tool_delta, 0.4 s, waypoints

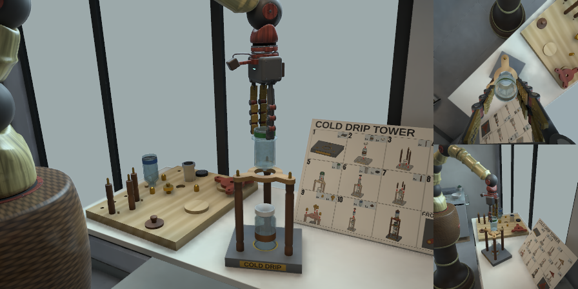R 110 239 905, 0 100 0, -31 0 95, 52. Base. Camera 1403, -1 29 96, 100 4 0

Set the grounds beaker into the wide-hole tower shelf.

R500500532500500500489 B500500500
